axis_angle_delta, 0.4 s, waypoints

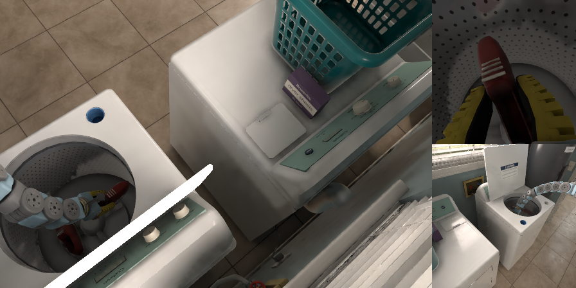R 631 40 732, 5 57 -82, 99 -10 -1, 34. Base. Camera 1022 -18 2139, -18 32 -93, 72 68 10

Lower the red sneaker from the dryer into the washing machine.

position: -3.1 1.8 -12.0; rotation: -0.49 0.14 -0.86 27.8; gripper: 2.5
base: 0.0 0.0 0.0
